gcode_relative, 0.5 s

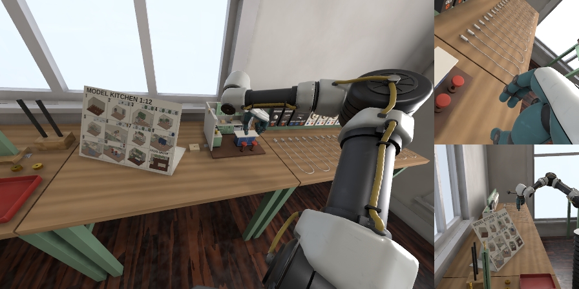R 381 -569 196, -3 -9 -100, -49 -87 9, 38, tips 15 20 125, 24 74 125, 6 73 126, -10 40 66, -21 39 59. Base. Head -45 30. Camera 145 -69 503, 51 -61 -60, -70 -71 13

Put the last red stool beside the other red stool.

M2
